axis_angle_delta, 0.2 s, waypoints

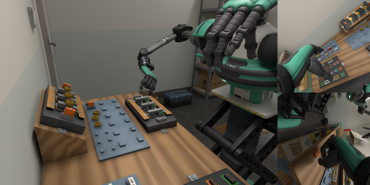R 369 -293 32, 53 25 -81, -41 91 1, 22, tips 15 21 124, 16 73 125, 6 44 74, -10 40 67, -21 39 60. L 431 242 319, 0 0 -100, -100 0 0, 96, tips 15 12 123, 21 -106 124, 4 -106 125, -13 -107 122, -28 -104 102. Base. Camera 736 500 387, -36 -85 -38, -92 39 0

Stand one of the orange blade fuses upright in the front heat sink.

right position: -0.4 -0.3 -0.7; rotation: 0.00 0.00 -1.00 4.0; gripper: 2.3; thumb: 0.0 0.0 0.0; index: 0.0 0.0 0.0; middle: 0.1 0.0 0.0; ring: 0.0 0.0 -0.1; little: 0.0 0.0 0.0
left position: 0.0 0.0 0.0
base: 0.0 0.0 0.0
